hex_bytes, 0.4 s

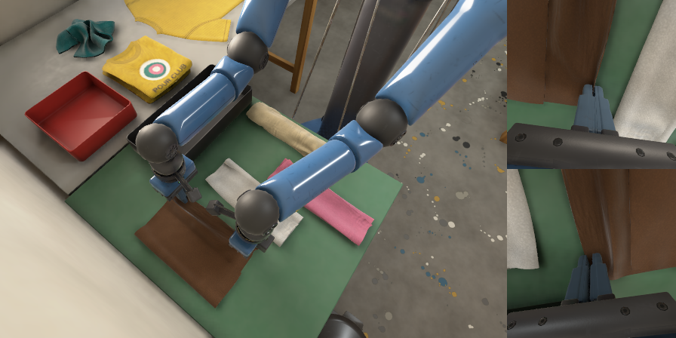R -169 689 288, 4 100 -6, -60 -2 -80, 6. L -3 689 169, -6 100 2, 60 2 80, 2. Base. Camera 1503, 1 88 47, 100 -1 0

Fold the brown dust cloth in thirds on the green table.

7FD8047FE7E37F27FCF6B800800800800800800F53800800800
